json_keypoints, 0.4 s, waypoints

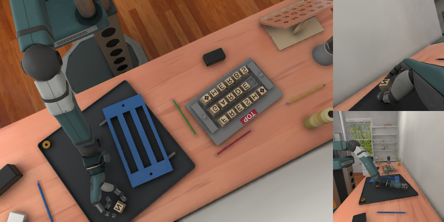R 133 762 783, -45 81 -38, 82 54 18, 30, tips 15 16 124, 15 78 126, 7 44 74. Base. Camera -58 769 1849, -10 -22 -97, -90 43 0
{"arm": {"points": [186.4, 665.0, 829.4, 112.4, 748.7, 779.1, 153.4, 775.5, 787.8], "thumb": [15.3, 16.2, 124.4], "index": [15.4, 78.1, 125.6], "middle": [6.6, 43.8, 73.7]}, "base": [0.0, 0.0, 0.000]}

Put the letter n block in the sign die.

{"arm": {"points": [184.6, 669.5, 857.3, 112.1, 748.2, 797.6, 152.4, 776.5, 806.8], "index": [15.4, 78.2, 125.6], "middle": [6.6, 43.7, 73.2]}}
